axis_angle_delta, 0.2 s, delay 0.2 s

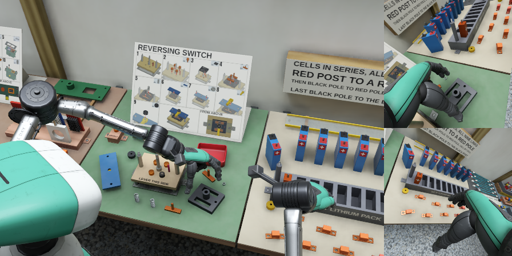R 535 -309 1069, 0 0 -100, 100 0 0, 96, tips 15 -12 123, 21 106 124, 4 106 125, -13 107 122, -28 104 102. L 534 14 929, -8 -26 -96, -96 29 0, 91, tips 15 8 124, 24 -96 125, 6 -100 125, -10 -40 66, -22 -39 60. Base. Camera -41 -550 1926, 50 52 -69, 68 -73 -5

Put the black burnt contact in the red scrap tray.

right position: 0.0 0.0 0.0
left position: -0.7 2.4 1.5; rotation: -0.01 -0.13 -0.99 27.7; gripper: 6.0; thumb: 0.0 -1.3 0.1; index: 0.0 2.1 0.0; middle: 0.0 2.0 0.0; little: 0.0 0.0 0.0
base: 0.0 0.0 0.0
